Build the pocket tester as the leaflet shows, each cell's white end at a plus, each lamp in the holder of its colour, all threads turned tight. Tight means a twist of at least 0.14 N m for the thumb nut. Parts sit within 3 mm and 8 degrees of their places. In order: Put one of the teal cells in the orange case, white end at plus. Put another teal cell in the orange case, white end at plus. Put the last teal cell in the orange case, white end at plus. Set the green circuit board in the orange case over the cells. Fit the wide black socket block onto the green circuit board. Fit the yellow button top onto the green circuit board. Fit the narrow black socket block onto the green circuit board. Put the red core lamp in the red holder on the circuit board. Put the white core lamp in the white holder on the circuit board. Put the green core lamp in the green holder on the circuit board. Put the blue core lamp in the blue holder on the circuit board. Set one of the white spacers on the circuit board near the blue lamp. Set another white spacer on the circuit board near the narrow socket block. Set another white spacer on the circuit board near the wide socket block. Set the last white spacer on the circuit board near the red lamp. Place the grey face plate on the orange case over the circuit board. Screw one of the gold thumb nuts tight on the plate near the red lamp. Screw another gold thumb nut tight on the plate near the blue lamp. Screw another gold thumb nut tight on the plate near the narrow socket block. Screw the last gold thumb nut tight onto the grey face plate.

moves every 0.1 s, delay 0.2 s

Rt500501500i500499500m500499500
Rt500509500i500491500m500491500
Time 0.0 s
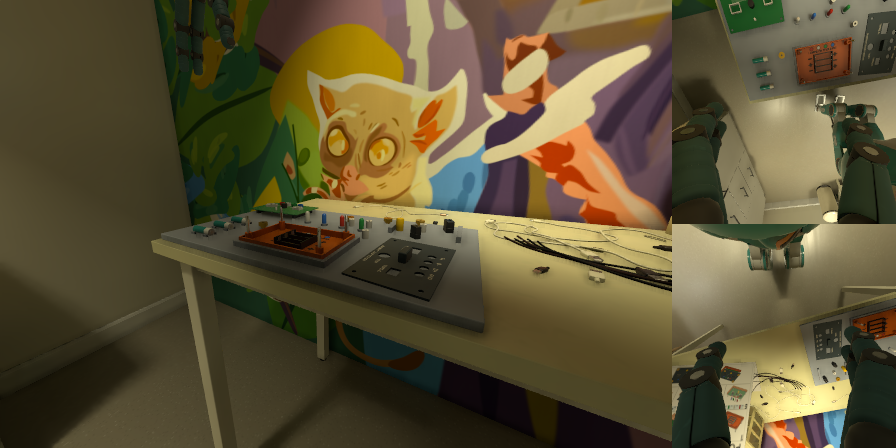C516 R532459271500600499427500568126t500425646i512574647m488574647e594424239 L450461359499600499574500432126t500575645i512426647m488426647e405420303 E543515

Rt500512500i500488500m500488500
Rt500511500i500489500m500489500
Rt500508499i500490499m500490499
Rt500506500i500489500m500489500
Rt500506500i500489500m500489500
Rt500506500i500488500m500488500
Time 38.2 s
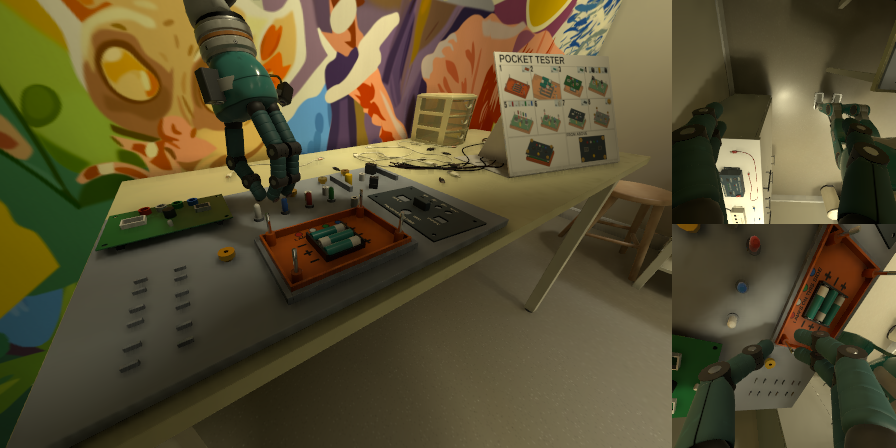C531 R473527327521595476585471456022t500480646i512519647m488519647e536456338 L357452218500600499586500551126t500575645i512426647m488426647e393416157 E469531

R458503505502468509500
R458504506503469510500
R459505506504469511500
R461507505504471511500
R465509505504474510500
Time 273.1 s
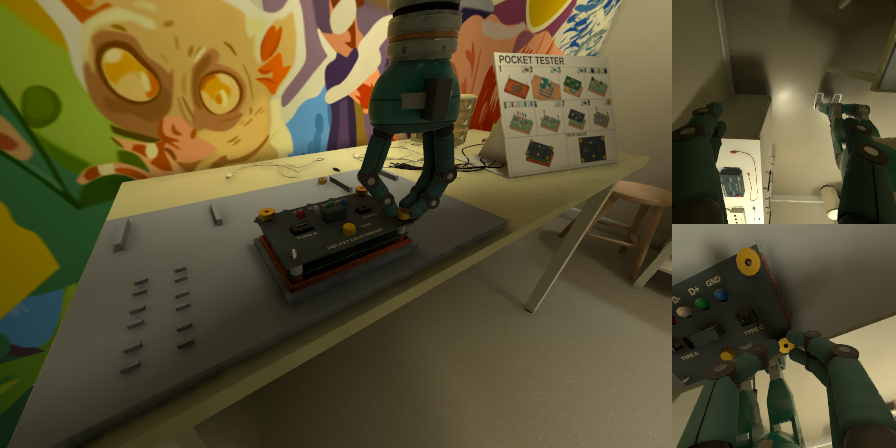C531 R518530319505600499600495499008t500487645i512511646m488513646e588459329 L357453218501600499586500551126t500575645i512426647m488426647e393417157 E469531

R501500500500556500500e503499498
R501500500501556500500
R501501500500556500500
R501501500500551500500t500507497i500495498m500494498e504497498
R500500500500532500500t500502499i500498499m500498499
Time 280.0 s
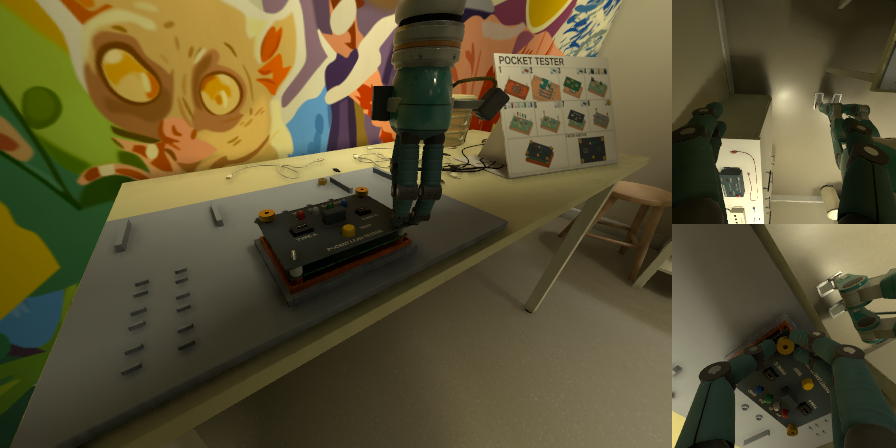C531 R519531319501600495497495400017t500482644i512515646m488517647e591459327 L357453218500600499586500551126t500575645i512426647m488426647e393416156 E469531

R500490501500499500500t500498501i500504501m500503500
R499487502500495500500t500498501i500505501
R496487508500486500500t500498501
R493490515499472500500
R490495520499461500500t500499500i500502500m500501500
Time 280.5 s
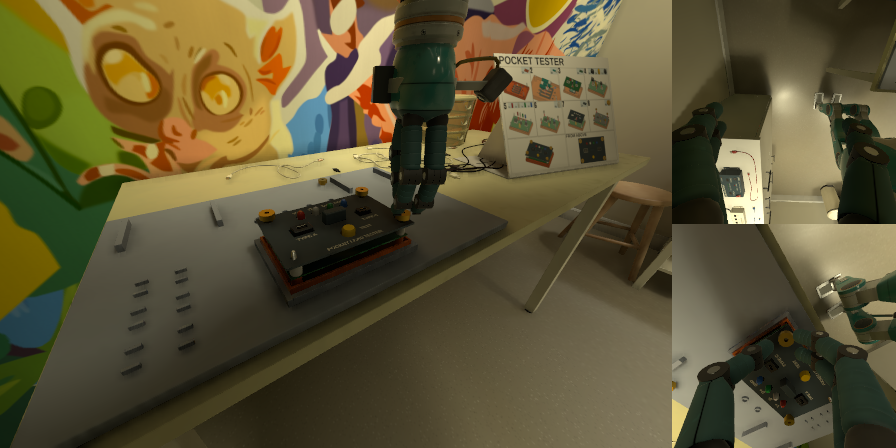C531 R518526321501600496508495400023t500480645i512519646m488520647e591457327 L357453218500600499586500551126t500575645i512426647m488426647e393416156 E469531

R488497523500456500500t500499500
R488498525500453500500e485503508
R488500525500452500500e484502508
R488501524499452501500
R488501525499452501500
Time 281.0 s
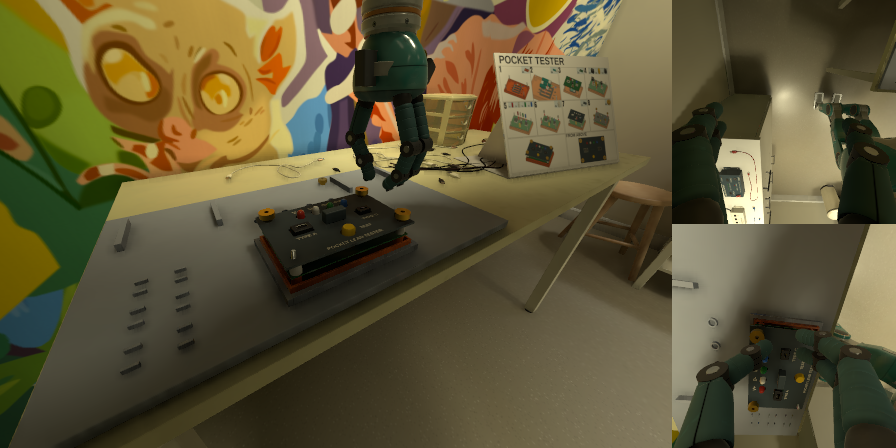C531 R512524333505600496579494439025t500478645i512521646m488521647e583459331 L357453218501600499586500551126t500575645i512426647m488426647e393417157 E469531

R488502525500452501500
R488503524500452500500
R488504524500452500500
R488504525500452501500
R488504524499452501500
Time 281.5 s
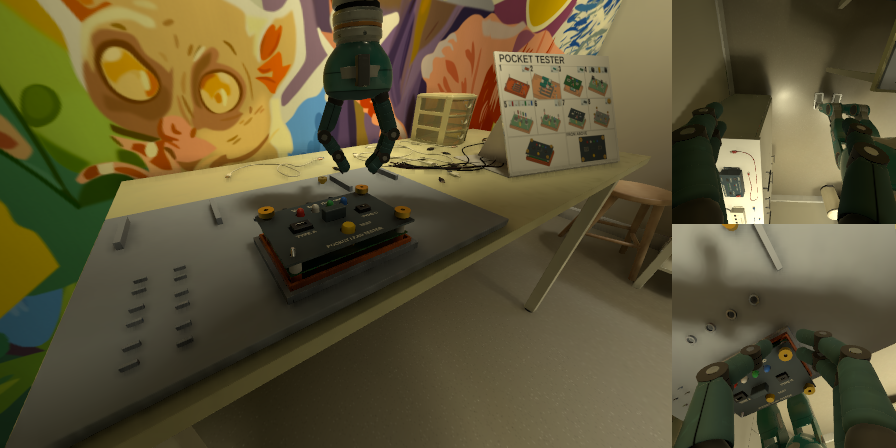C532 R509529343506600498597495525025t500478645i512521646m488521647e578467330 L360456214500600499586500551126t500575645i512426647m488426647e396420153 E469531

R488505524499452501500e485501504
R488506525499452501500
R488506525499452501500
R488507524499452501500
R488508524499452502500
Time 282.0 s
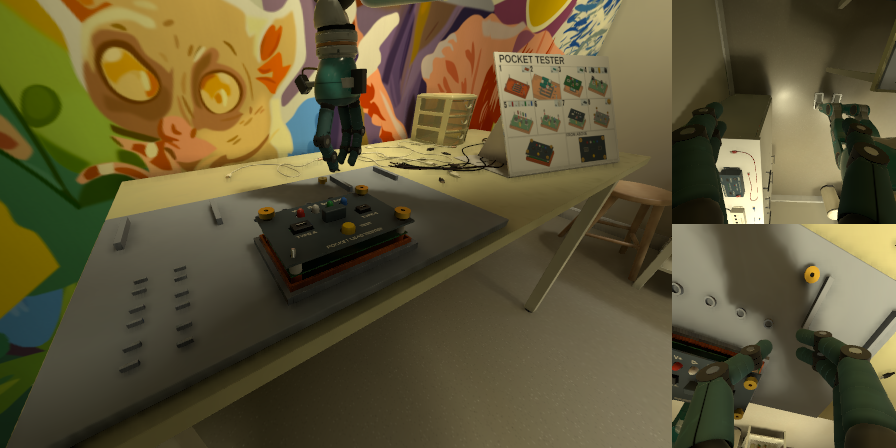C531 R498528361504600499539499592025t500478645i512521646m488521647e566465337 L357452218500600499586500551126t500575645i512426647m488426647e393416157 E469531

R489510524499453502500
R489512523500454501500
R490513519500461501500
R493512514500472501500
R496511508500483501500
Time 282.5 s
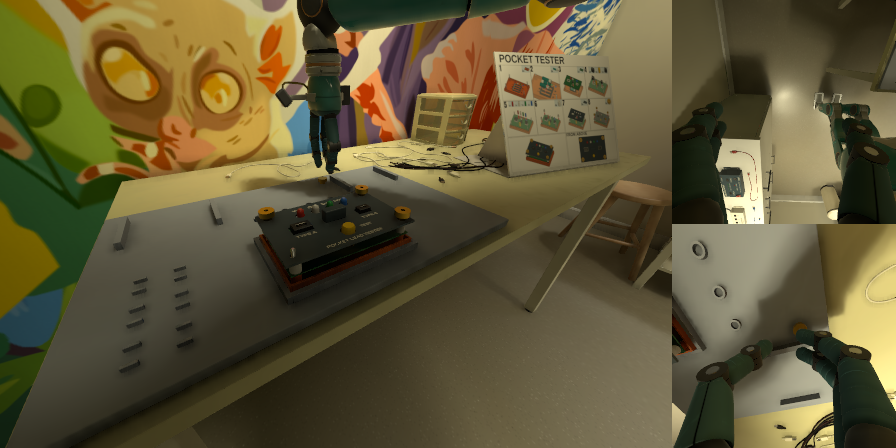C531 R493533373502600499462501593025t500478645i512521646m488521647e558468338 L357452218500600499586500551126t500575645i512426647m488426647e393416157 E469531

R499509504500492500500
R499506502500497500500
hold
hold
hold
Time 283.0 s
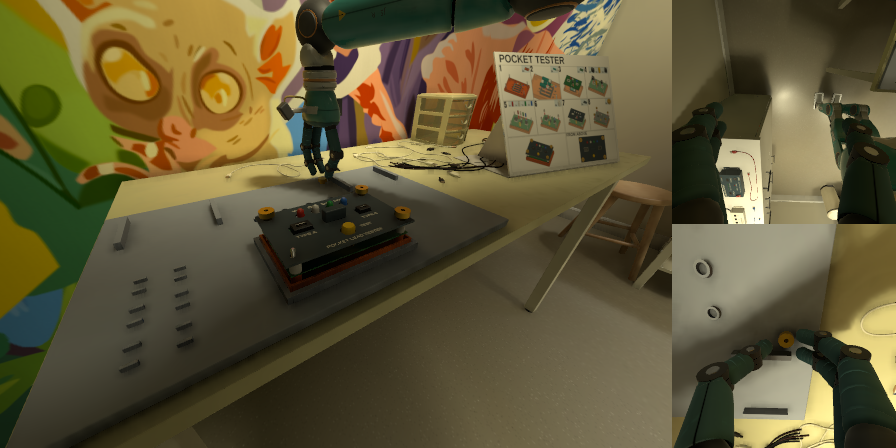C531 R491538376501600499442502581025t500478645i512521646m488521647e553470338 L357452218500600499586500551126t500575645i512426647m488426647e393416157 E469531

R501502500501499500500
R500504500
R500505500
R500506500
R500506500
R500505500
